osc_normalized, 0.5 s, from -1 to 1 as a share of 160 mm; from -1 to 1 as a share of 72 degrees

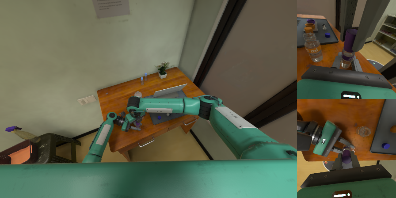R 466 69 92, 1 0 -100, 55 -84 1, 27. L 464 58 21, -17 -93 -33, -98 19 -1, 31. Base. Head -1 52. Camera 130 -1 776, 62 -1 -79, -2 -100 0

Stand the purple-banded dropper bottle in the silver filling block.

[0.000, -0.002, -0.002, 0.001, -0.007, -0.810, 0.63, 0.000, 0.000, 0.000, 0.000, 0.000, 0.000, 0.53, 0.000, 0.000, 0.000, 0.000, 0.000]
